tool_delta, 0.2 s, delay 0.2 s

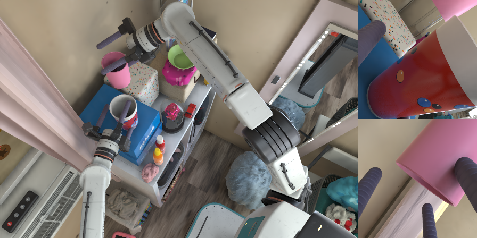R -189 673 473, -84 50 -22, 49 86 13, 90. L -162 828 384, 24 11 97, 42 -91 0, 105. Camera 1094, 3 92 39, 100 -4 0

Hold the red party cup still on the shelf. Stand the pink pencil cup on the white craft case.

R562555528500504502477 L500501500500500500491
